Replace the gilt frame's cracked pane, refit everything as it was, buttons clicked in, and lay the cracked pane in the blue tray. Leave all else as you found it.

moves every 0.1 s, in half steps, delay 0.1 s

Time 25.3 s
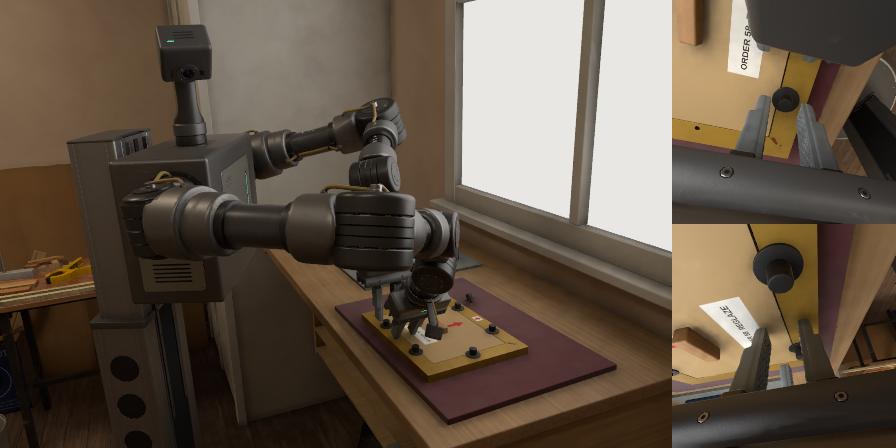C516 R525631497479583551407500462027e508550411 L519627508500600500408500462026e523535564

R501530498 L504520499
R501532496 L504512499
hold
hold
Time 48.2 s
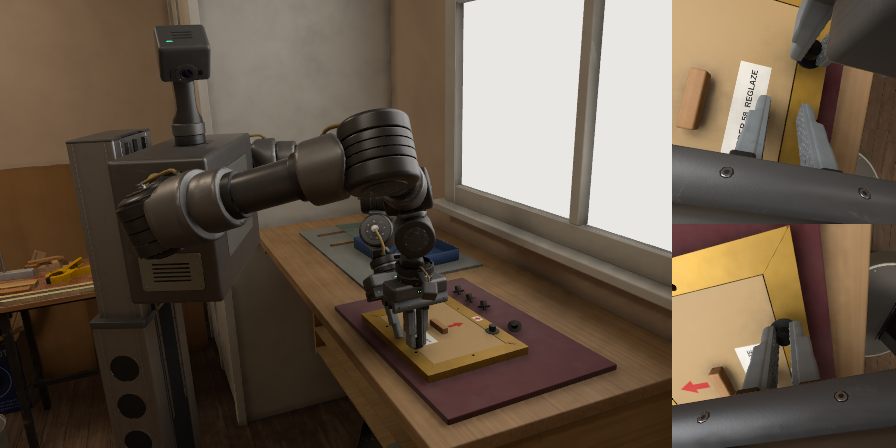C516 R529628480501600500407500462012e512530429 L527631493520583447407498462025e528556587

R515472499504502501500
R539482504510508502500
R567492510519516501500
R591502514526522499500e502524484
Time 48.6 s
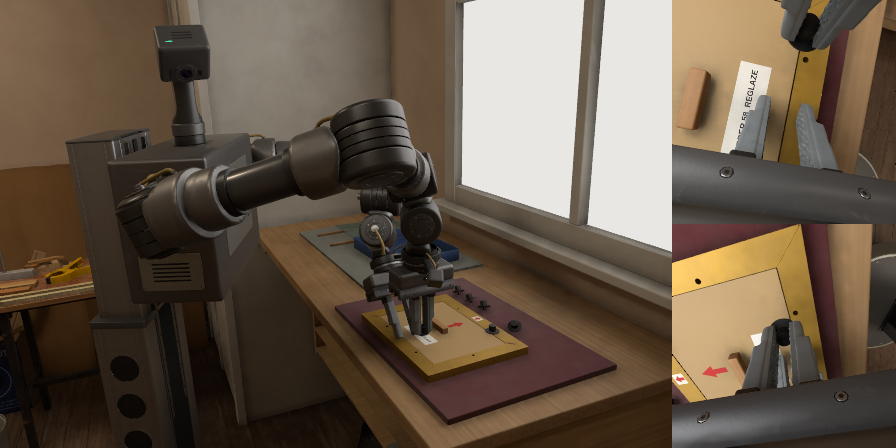C516 R534622481500600504406502466012e510527427 L527631493520582447407498462025e528556587

R606510518530526498500e506534489
R610512519532526499500
R610512519532526501500
R613512518531526503500
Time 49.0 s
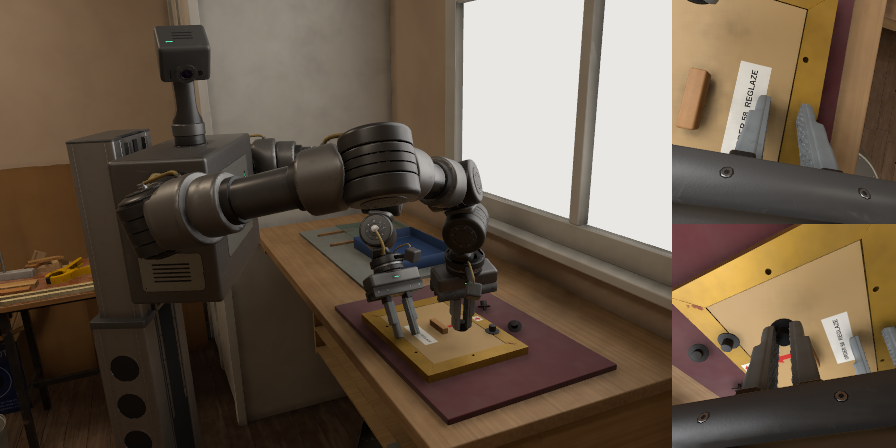C516 R555623485503597525401507484012e512533426 L528631493520583447408498462026e528556587

R612512520533526504500
R611512522534524506500
R608514518532524505500
R594524517528520506500
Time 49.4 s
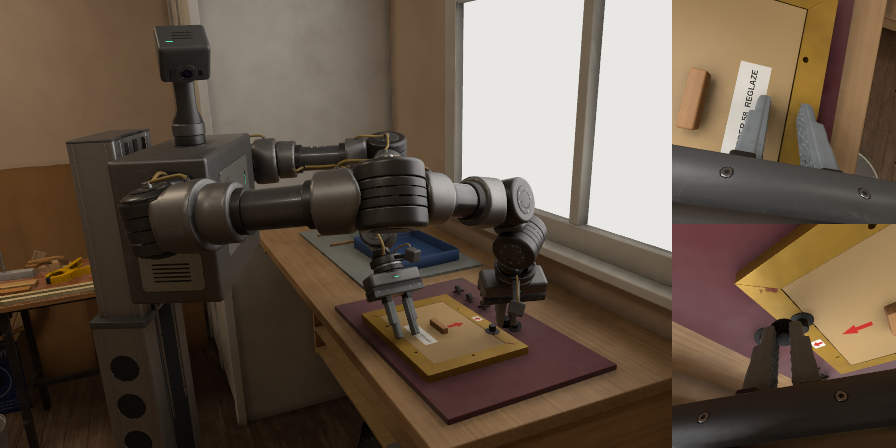C516 R577624490505589546400504503012e516545431 L528631493520583447408498462026e528556587

R574532512521516506500
R544538508512510502500
R520538503
R507534498502500501500
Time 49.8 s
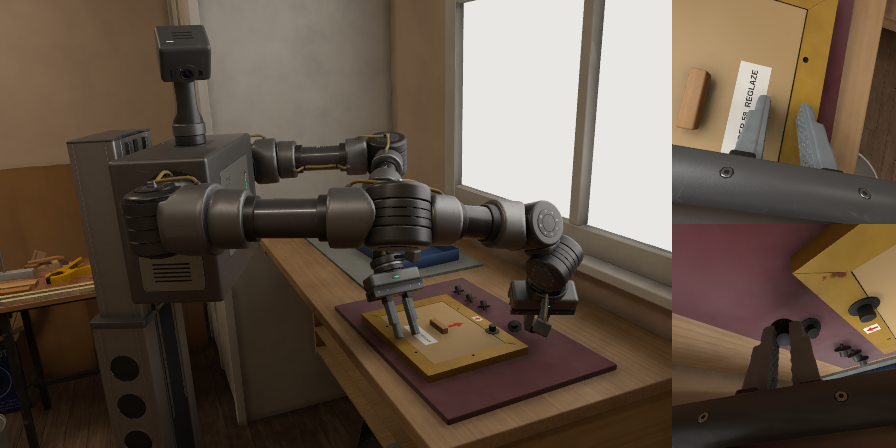C516 R589630492508583556401500513012e519556445 L528631493520582447408498462026e528556587

R503526497
R503516497
hold
hold
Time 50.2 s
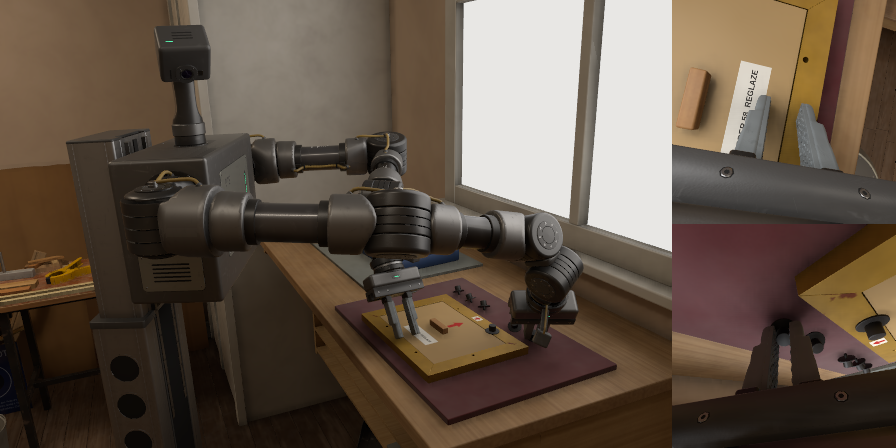C516 R589634492507582556401500513012e519560447 L528631493520583447408498462026e528556587

R504504499500500500514
hold
hold
hold
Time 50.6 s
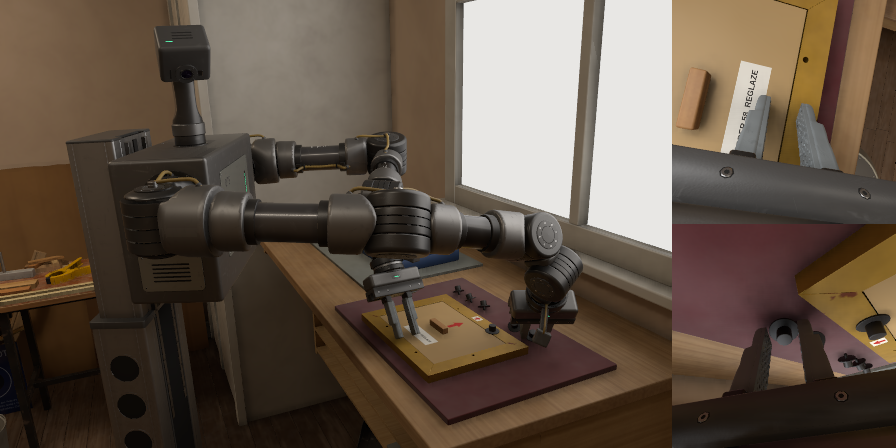C516 R589634493508582556401500513026e519560447 L528631493520583447408498462026e528556587

hold
R503498492 L503530497
R502484488 L503520497
R501464481 L501504496e500486483
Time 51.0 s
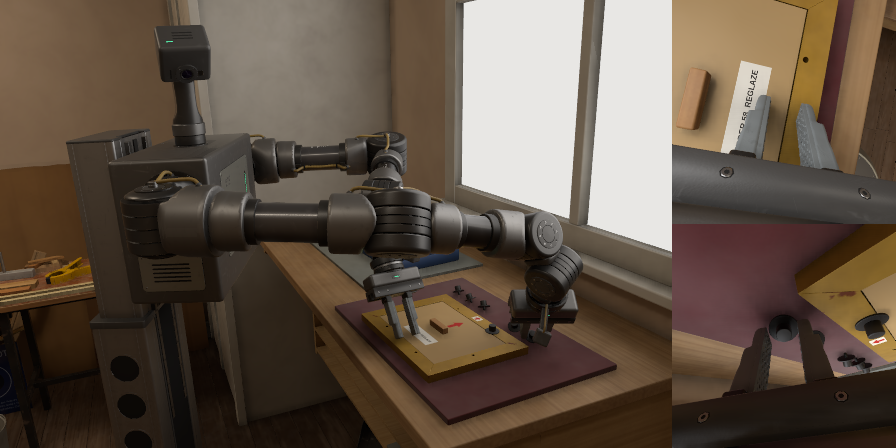C516 R589633492508582556401500513026e519560446 L528631493520583447407498462026e528556587

R496448475496498501500 L501486496e499472485
R487450483488492498500 L507474498
R477470498481486495500 L515470506
R470492512475482493500 L538482518
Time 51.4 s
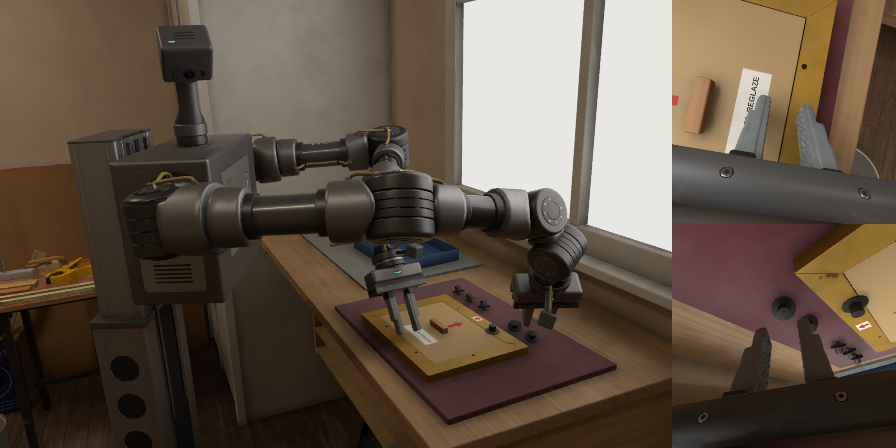C516 R588624488507584553401501511026e519551442 L528629492520584449407499462026e528551585

R470502517470478493500 L567494531
R471504515470476495500 L588500539
R471504515470476495500e500458540 L596502541e497502544
R469502514472476496500 L596502541e497496537
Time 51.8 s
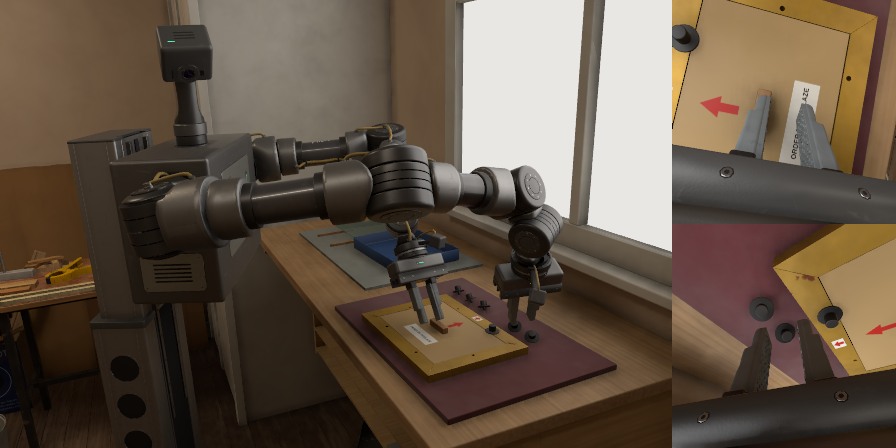C516 R582623491505593537400507495026e519543446 L541626498520584449408500462026e528551593

R467500514471476498500 L596500540
R467500514470476500500 L581502534
R471500515470476500500 L557506525
R474502514472478500500e498492559 L529512513
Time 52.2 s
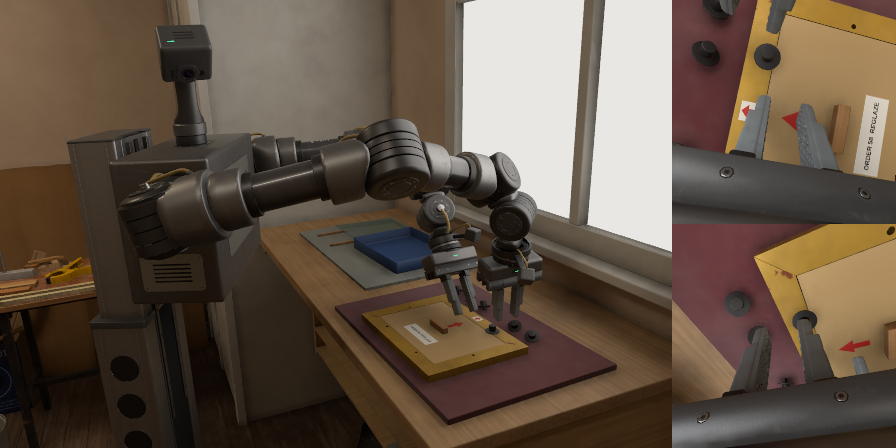C516 R576623494502599517403506476026e518536455 L560626506520584449407499462026e528551598

R477502511478482503500e498500552 L511518504
R483512506486488503500e500508536 L500522500
R492522504493494502500e502516518 L499524497
R497530501e506530502 L501524498
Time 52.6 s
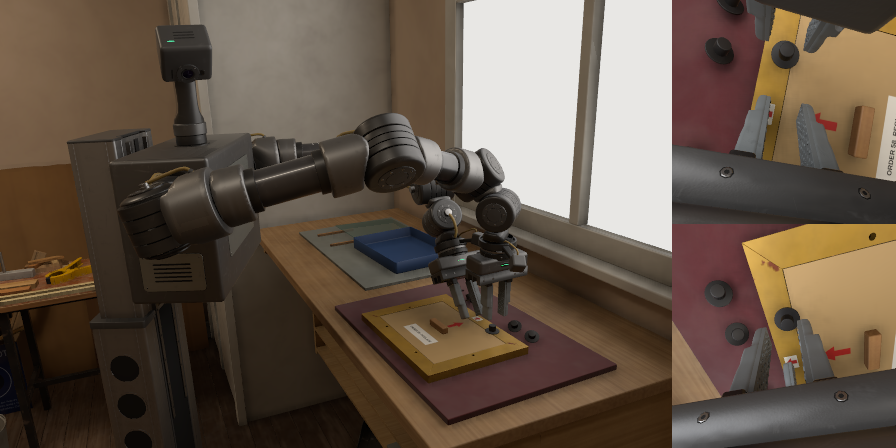C516 R571624496500600501407500463026e518535466 L563630508520584449407499462026e528553598

R500532500 L501524496
R501530498 L501528496
R503526499 L501534496
R505518498500500500500 L501536496
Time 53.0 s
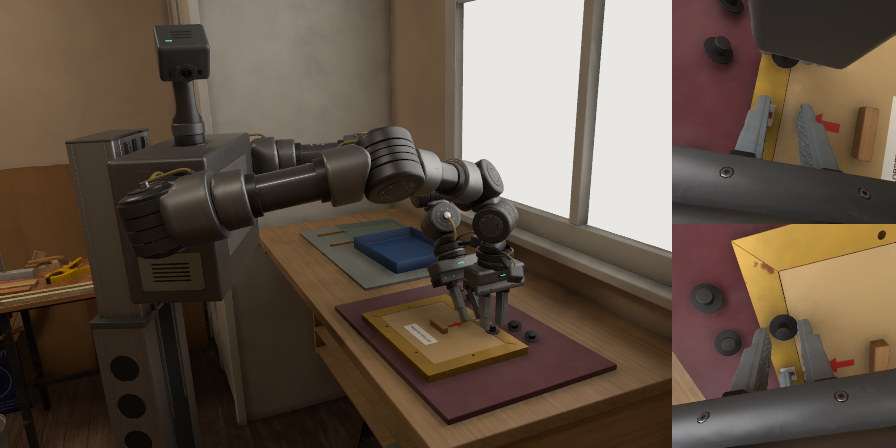C516 R570630496500600500407500462026e519541466 L564631508522583449408501462026e528555598

hold
R507506498
hold
hold
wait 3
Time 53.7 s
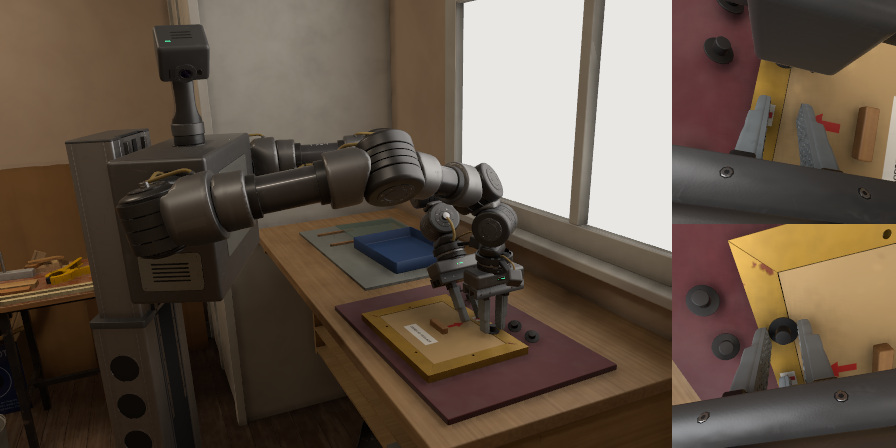C516 R570632496500600500407500462026e519542466 L564631508523583449408502462026e528555598

R507506498
hold
hold
R505506498500500500474
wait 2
R507504498
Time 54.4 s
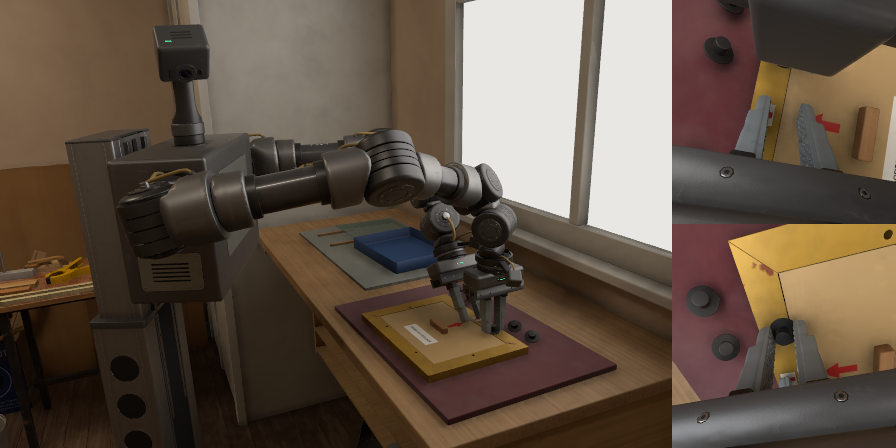C516 R570632496501600500407501462014e519542466 L564631508523583449408502462026e528555598

hold
R505498498
R505492498
R505480498
R505466498
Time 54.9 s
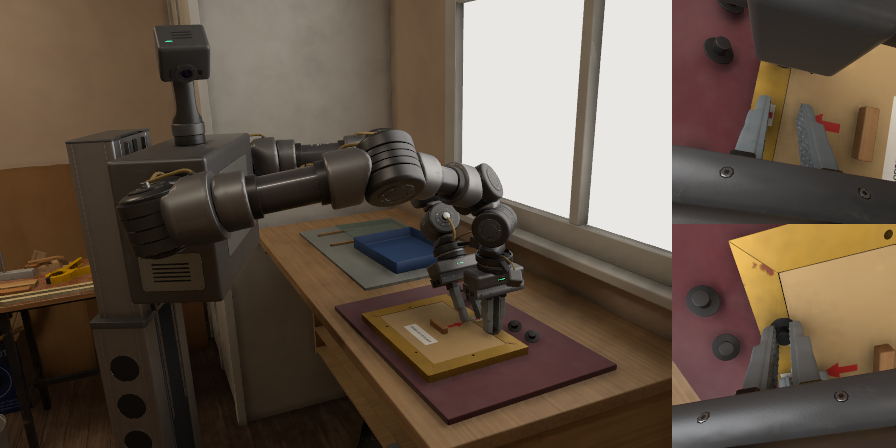C516 R570632496500600500407500462012e519542466 L564631508523583449408502462025e528555598

R504458499
R506470500
R511478504506506502500 L501534496
R515488512515512501500 L501528496
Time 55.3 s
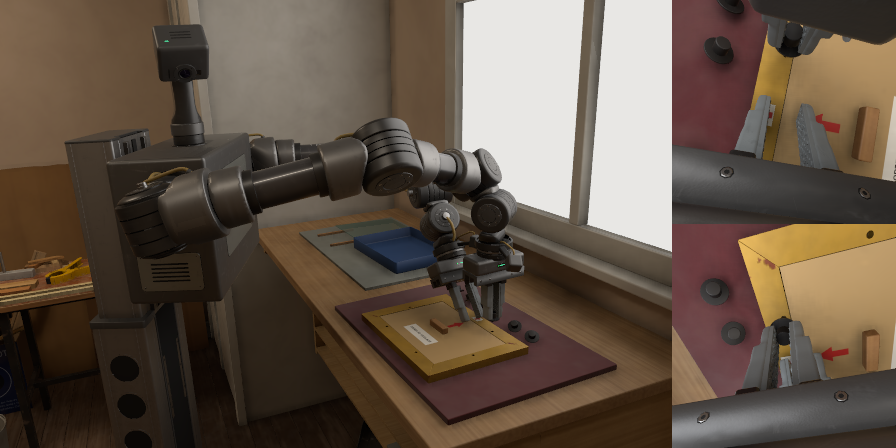C516 R570624497501600500407501462012e518537466 L564631508523583449408502462026e528555598

R518500520523518500500 L499512496
R520508527528524500500 L498490495
R521512531532526501500 L477474487502502505500
R517508534532526501500 L446464478505500504500e500460483
